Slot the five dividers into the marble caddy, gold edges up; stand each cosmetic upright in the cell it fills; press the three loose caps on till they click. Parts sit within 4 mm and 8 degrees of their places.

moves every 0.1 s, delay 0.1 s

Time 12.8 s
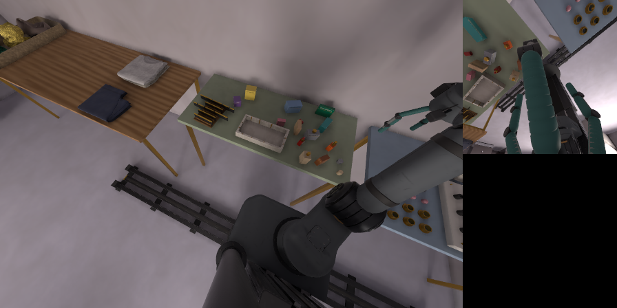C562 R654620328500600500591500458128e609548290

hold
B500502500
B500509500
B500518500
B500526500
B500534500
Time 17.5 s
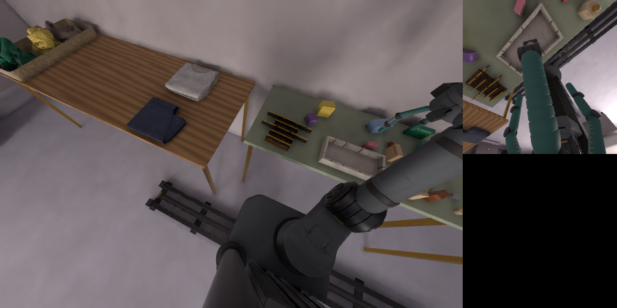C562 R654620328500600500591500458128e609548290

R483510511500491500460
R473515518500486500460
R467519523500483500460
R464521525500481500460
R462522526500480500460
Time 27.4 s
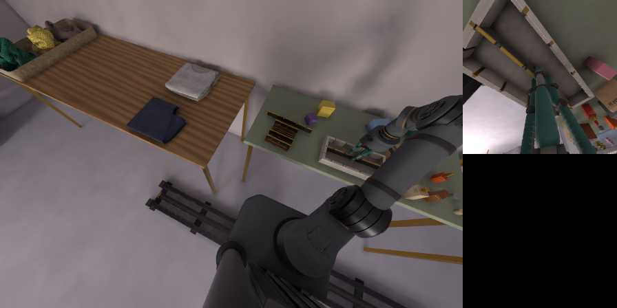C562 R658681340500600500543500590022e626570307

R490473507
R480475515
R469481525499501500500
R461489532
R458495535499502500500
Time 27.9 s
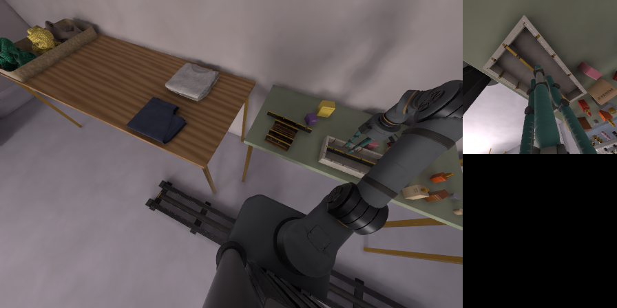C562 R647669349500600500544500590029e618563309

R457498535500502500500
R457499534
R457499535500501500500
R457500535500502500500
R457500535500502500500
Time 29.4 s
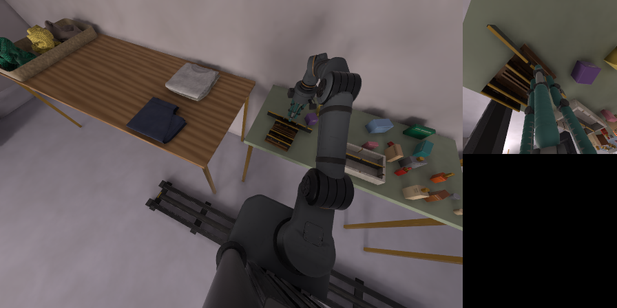C562 R585671399500600499551501586029e577579344

hold
hold
R500503500
R500507500
R500510500
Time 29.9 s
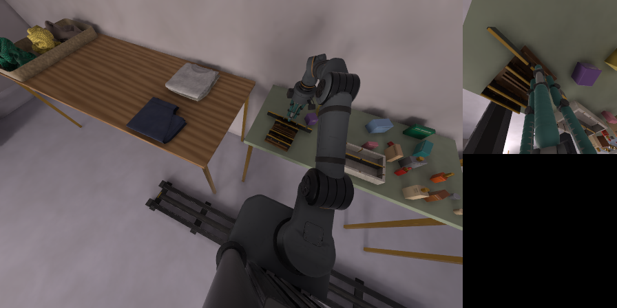C562 R585673399500600499551501586029e576580344

R500512500
R501513500
R501513500
R500508500
R500504500501500500478
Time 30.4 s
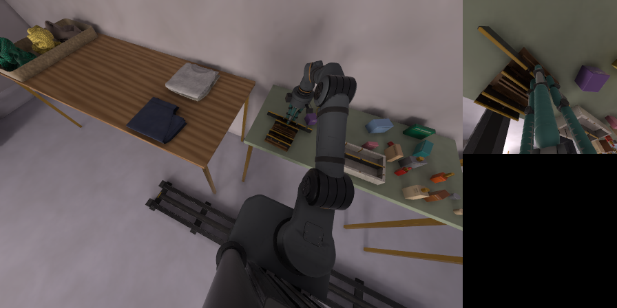C562 R585680399500600499551501586029e577583346

hold
R500501500
hold
hold
hold
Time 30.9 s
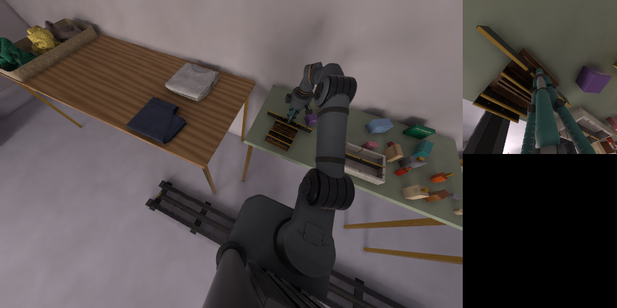C562 R585680399500600500551500586012e577583346

hold
hold
R500489500
R501478498500502500500
R508471491500511500500
R516471483499520500500
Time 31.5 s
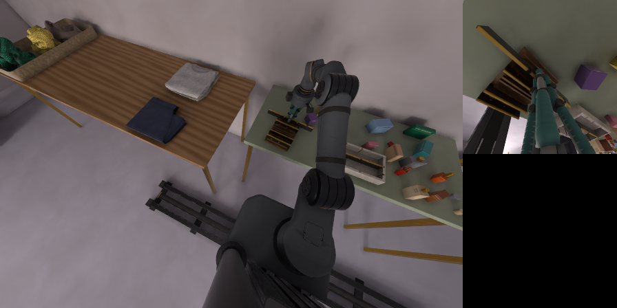C563 R585676399500600500552500585011e577581344

R521477477499527500500
R524485474499531500500
R525491473499532500500
R525495473499533500500
R525497474499533499500
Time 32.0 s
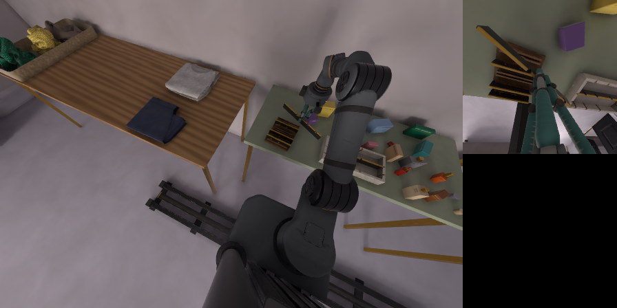C562 R596665387500600500587500549011e583568335

R525498474500533499500
R525498473500532499500
R525499473500532500500
R526500473500533500500
R526500473500533499500
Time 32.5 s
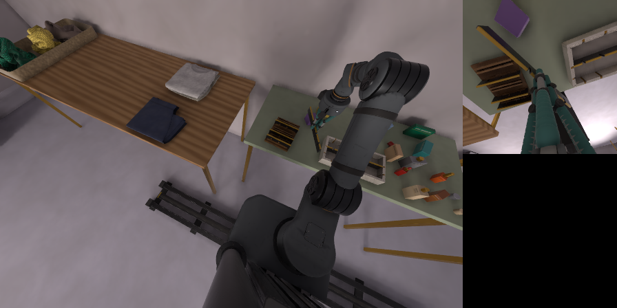C562 R610664373501600500599499489011e590560325

R525499474500532499500
R525499474500533499500
R525500473500533499500
R525500473500533499500
R525500473500533500500
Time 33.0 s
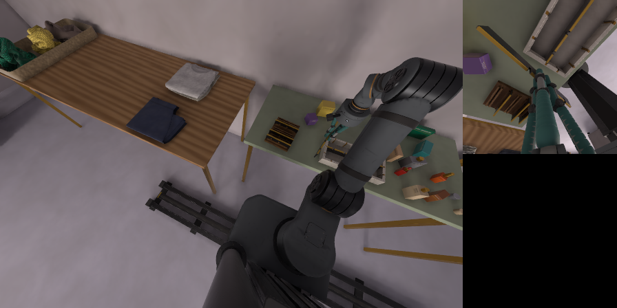C562 R624664358502600499574498432011e597556317

R525499474500532500500
R525500474500532499500
R525501473500532499500
R525502473500533499500
R525502473500533499500
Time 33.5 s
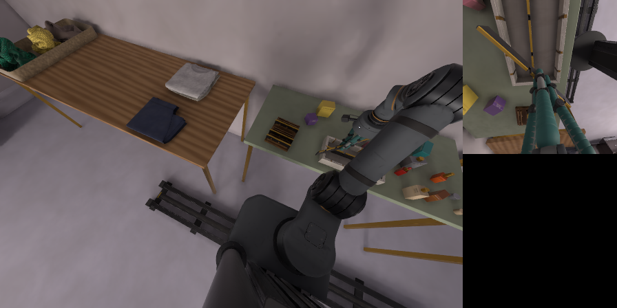C562 R638664344502600499520498402011e604555309

R525504474501532498500
R524506475501530498500
R518508480500524499500
R513510487500516499500
R507507494500508499500
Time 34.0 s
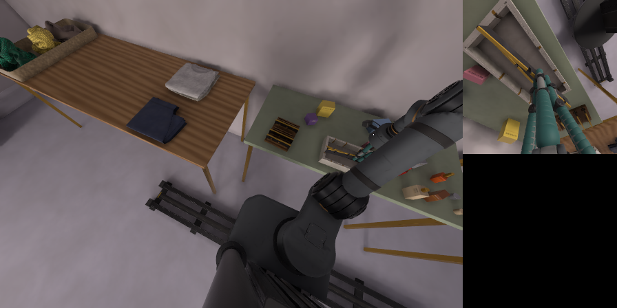C562 R650667330503600499464500407011e612556304

hold
hold
R499499500500500500500
R500500500
R500500500
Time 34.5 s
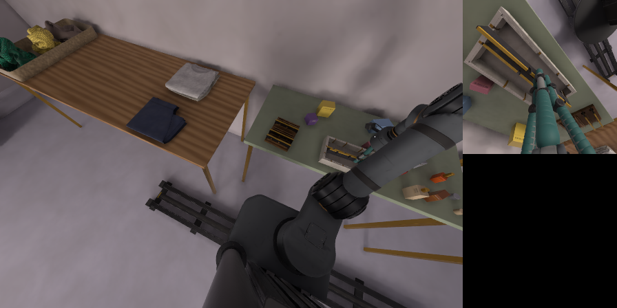C562 R652668329503600498457500410011e613556303

R500501500501500502500
R500504500503500506500
R501507500503500506500
R501509500502500503500
R500508500
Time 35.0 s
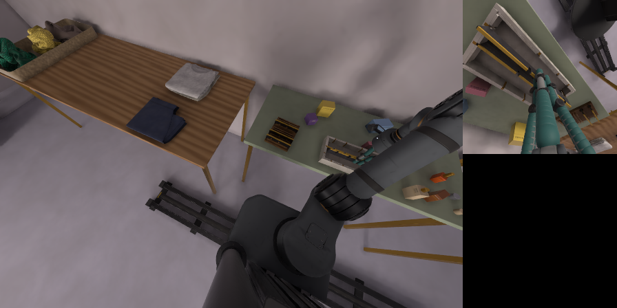C562 R652671329497600501457500410011e616558302

R501506500500500500500
R502505499
R502506499
R500509500500500499500
R499511500499500497500
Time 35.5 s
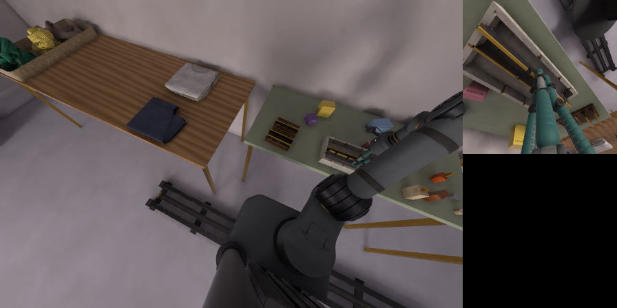C562 R652675329496600502457500410011e619560303

R499513500499500497500
R499513501
R499510501
R500506500
R500503500
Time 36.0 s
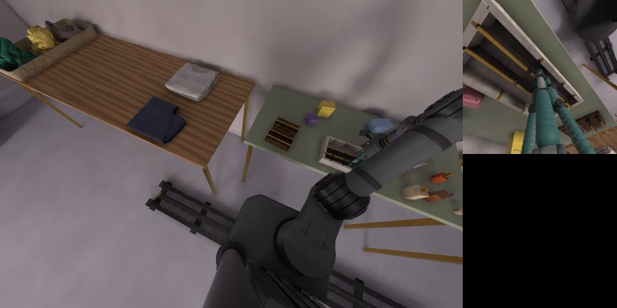C562 R652681329500600500457500410011e619563305

R500501500
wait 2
R500501500499500500511
hold
R500501500500500500500
hold
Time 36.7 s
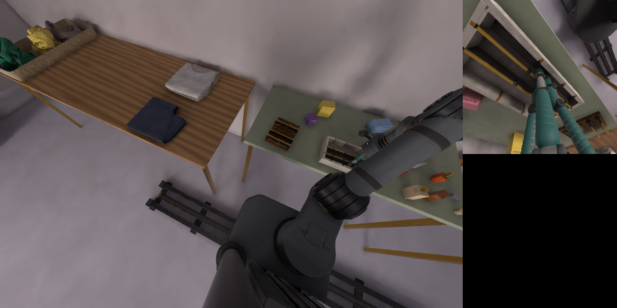C562 R652681329500600500457500410013e620564306

hold
hold
hold
hold
R500490500
R498479501500500500507
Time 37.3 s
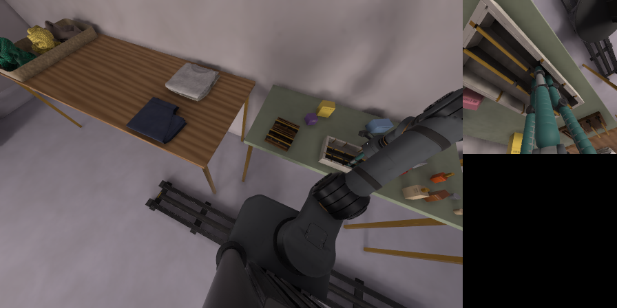C562 R652681329500600500457500410022e620564306

R491474503
R481474507500501500500
R468481512
R457489516499502501500
R452494518
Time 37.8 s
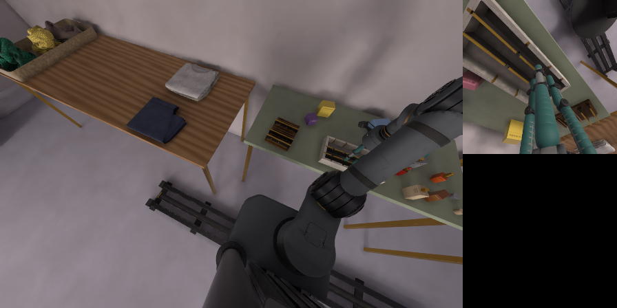C562 R641669333500600501456501410029e610555305

R451496518500501500500
R451498518500502500500
R451499518
R451500518500501501500
R452500518500502501500
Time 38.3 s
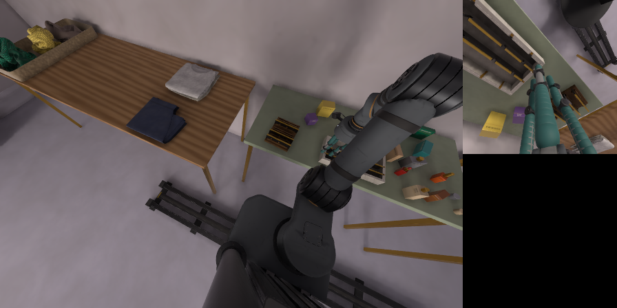C562 R615667342500600500453500412029e591550310

R452500518
R451501518500501501500
R451501518500502500500e473498510
R452502518e473499510
R454504517500501501500e472502511
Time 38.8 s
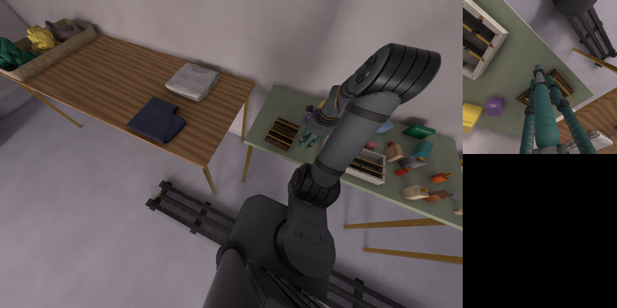C562 R588668352501600500450500413029e575549316

R456506516501501501500e474504512
R467509512e481505512
R480511507500501501500
R492507503
R498502501
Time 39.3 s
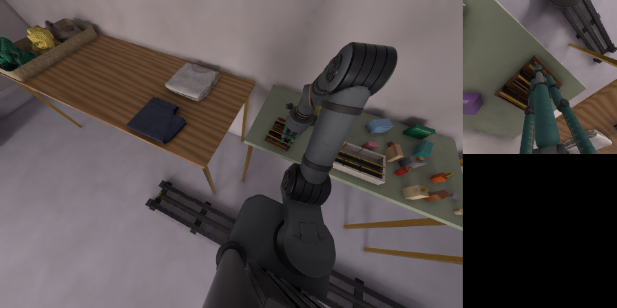C562 R571672358500600500448500414029e563551323

R500500500
R500500500
hold
R501503500
R501506500
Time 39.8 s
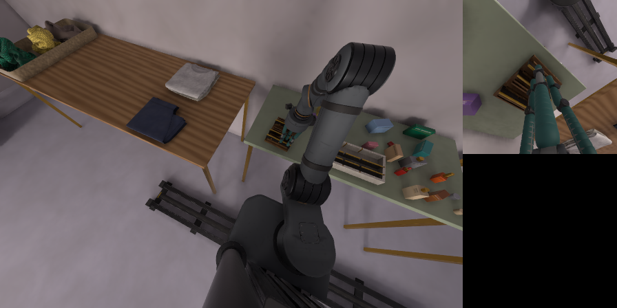C562 R570672359499600500448500414029e562551323

R501510500
R501512500
R500513500
R499512500
R500508500
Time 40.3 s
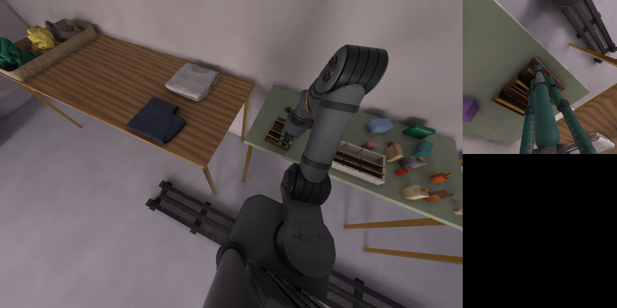C562 R571678359499600500448499414029e564554327

R500504500500500500478
R500502500
R500501500
hold
hold
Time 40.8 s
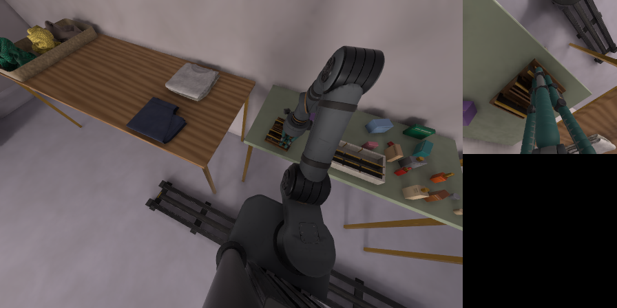C562 R571680359499600500448499414014e564556329

hold
hold
hold
R500490500
R502480499500499500500
R513472497500493500500
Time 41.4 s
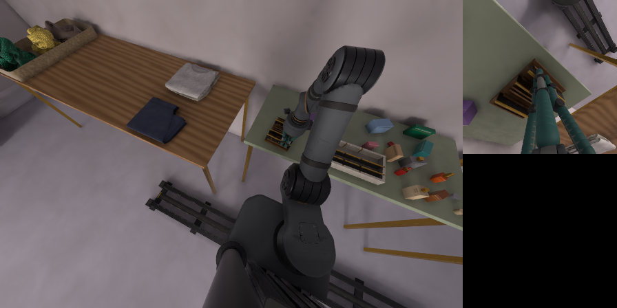C563 R571679358499600500448500414011e564555327

R526470496500487500500
R538476494499482501500
R546485492498478501500
R551492492499476501500
R552496492499476501500
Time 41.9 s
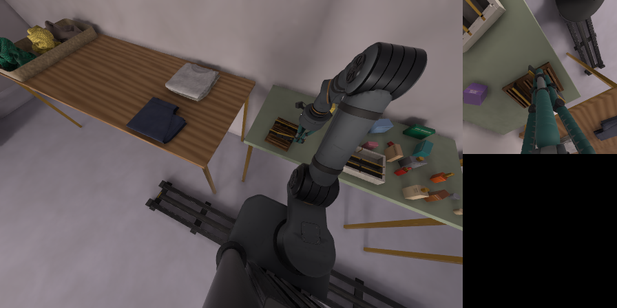C562 R586665356499600499473499404011e573549318

R551498491499475500500
R551499491500475500500
R551500491500475501500
R551500491500475501500
R552500491500475501500
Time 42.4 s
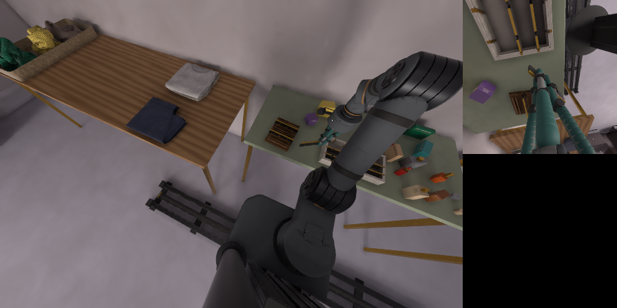C562 R614664351498600497519498402011e592552315

R551500492500475501500
R551500492500475501500
R551500491500475501500
R551501492500475501500
R551502492500475501500
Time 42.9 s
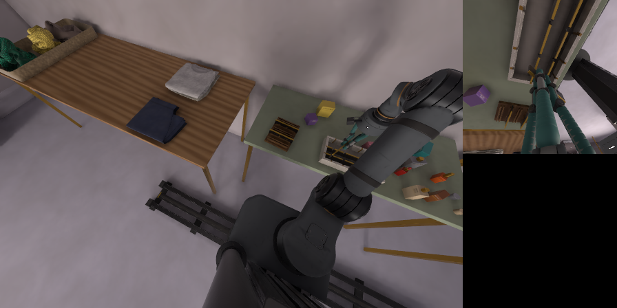C562 R642664347496600495562499422011e611560312

R549505492500476501500
R545507492500478500500
R534509495500484500500
R521510497501490500500
R510507499501495499500
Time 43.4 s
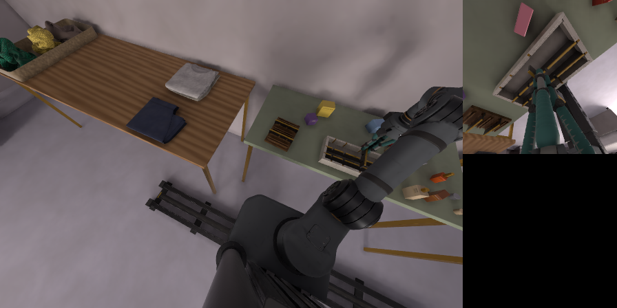C562 R666667342496600493588501453011e627575310

R503502500500498499500
hold
hold
R500504500
R500507500499500501500
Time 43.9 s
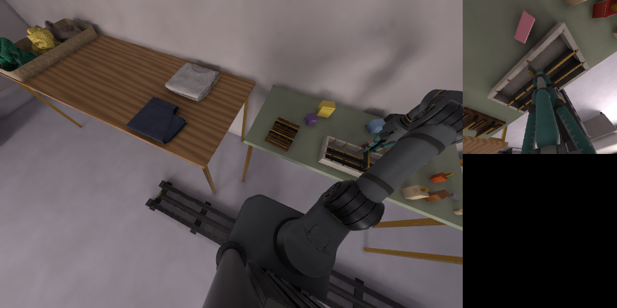C562 R669669342497600493590500457011e629577310

R500509500
R500509501
R500507502
R501505502
R501506502
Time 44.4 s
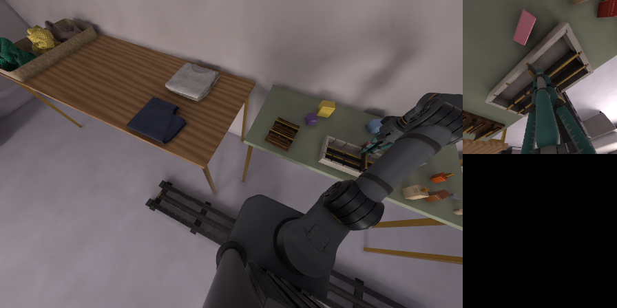C562 R669673343496600492590501457011e630580312

R500508501
R500509500504500498500
R499510499507500496500
R499510499
R500512500
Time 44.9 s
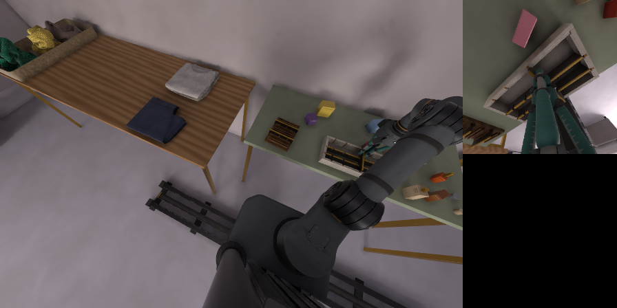C562 R669677343499600498590500457011e630577310

R500510501500500501500
R500505500
hold
hold
R500501500
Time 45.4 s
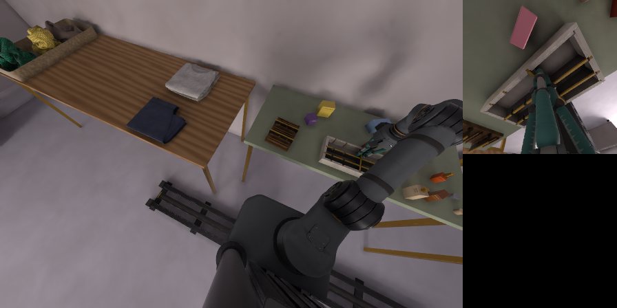C562 R669681342499600499590501457011e631578310

hold
hold
hold
R500501500500500500511
hold
hold
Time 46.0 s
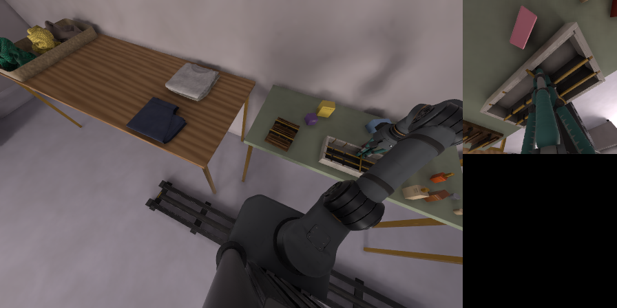C562 R669681342499600499590501457013e630578310

hold
hold
hold
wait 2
R500489500
R498478501500499500507
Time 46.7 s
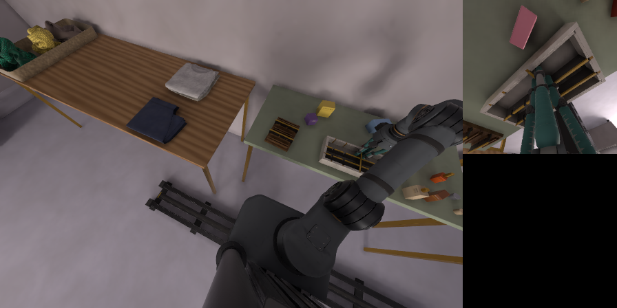C562 R669681342499600499590501457022e630578310

R491472503500497500500
R481474506500493500500
R467480512500487500500
R455488515500483500500
R449494517499480500500
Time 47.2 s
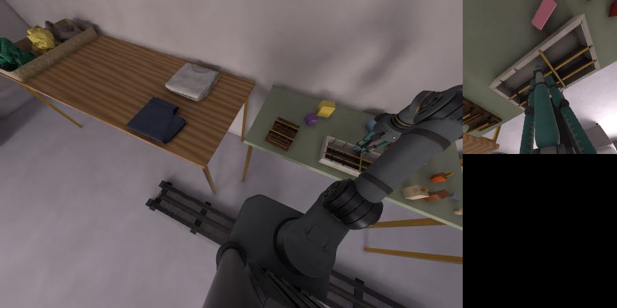C562 R658669346499600500596500471029e623568309

R449497517499480501500
R450499517500480501500
R450500516500480501500
R448500516500480501500
R448500517500480500500
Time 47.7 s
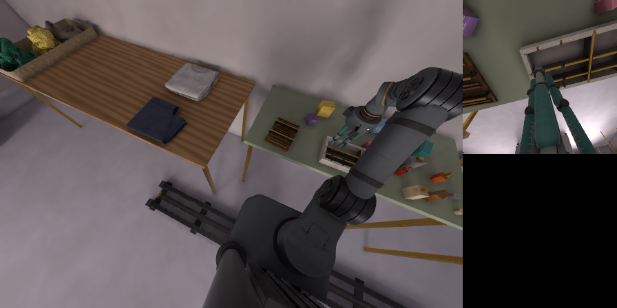C562 R630667355500600499600500509029e606559315

R450500517500481500500
R449500517499481501500
R449500517500480501500
R449500517500480501500
R450500517500480500500
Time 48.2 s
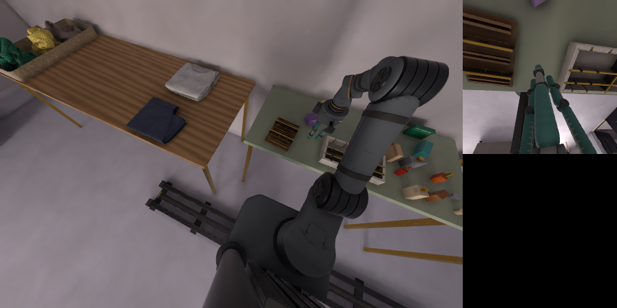C562 R602667364500600499589500545029e590556320

R450500517500480500500
R449501516500480501500
R449502517500480501500
R451504517500481500500
R454507515500482500500
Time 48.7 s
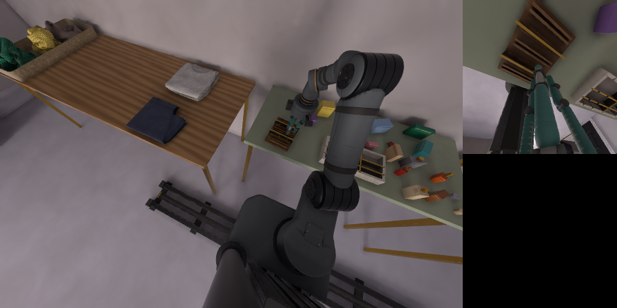C562 R575668374500600499566500575029e573557327

R466510511500487501500
R478511508501492501500
R491507503501496501500
R498502501
hold
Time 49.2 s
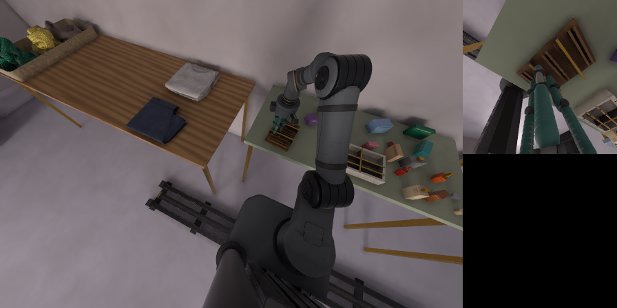C562 R561672378500600499551501586029e564561332

R500500500
hold
R501503500
R502506501
R501510501
R500512501
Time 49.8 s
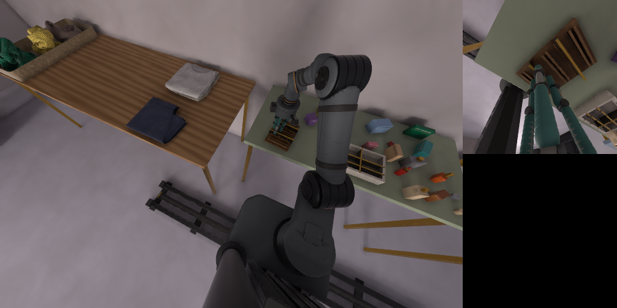C562 R562674378500600499551501586029e564562333

R500513500
R500513500
R500509500
R500504500500500500478
R500501500
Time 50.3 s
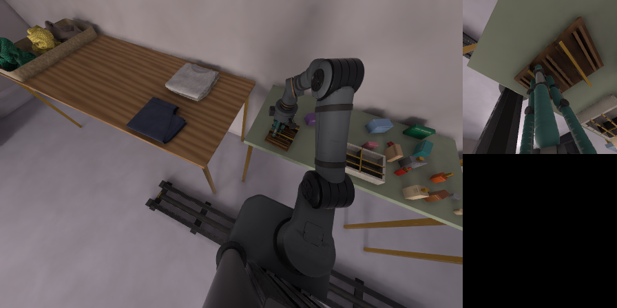C562 R562680378500600499551501586029e564565336

R500501500
hold
hold
hold
hold
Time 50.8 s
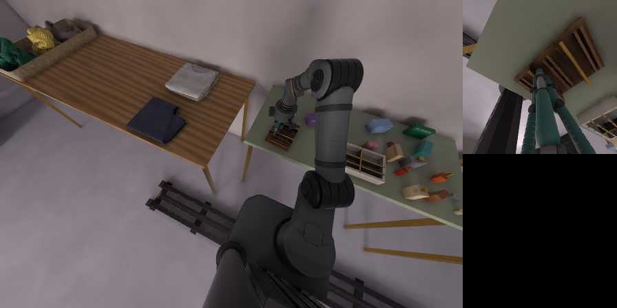C562 R562680378500600499552501586011e564566336

R500500500500500500495
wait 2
R501490500
R504480499500502500500
R518476494500508500500
R533479489499515500500
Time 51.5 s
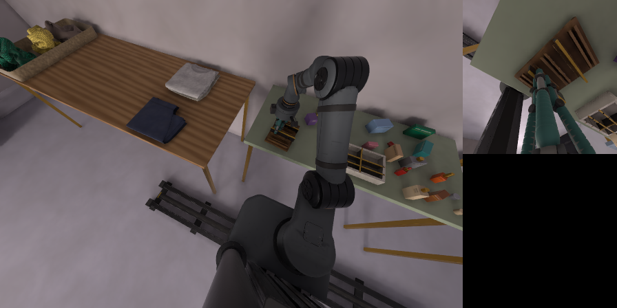C562 R563675378500600500554500584011e565563334

R545484486498521501500
R549490485498523501500
R550494484498524500500
R550495484498524499500
R551496485499524499500
